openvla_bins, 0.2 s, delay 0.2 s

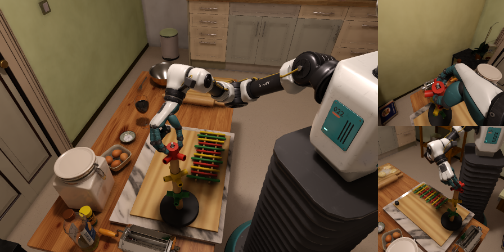R -54 64 757, 30 94 17, -88 34 -34, 33, tips 15 20 125, 25 68 126, 6 68 125, -10 43 56, -22 42 50. Base. Camera 1712, -3 -73 -69

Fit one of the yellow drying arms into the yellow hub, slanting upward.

123 115 128 130 128 128 137 128 131 128 127 126 128 128 128 128 128 128 131 129 128 130 128 128 128
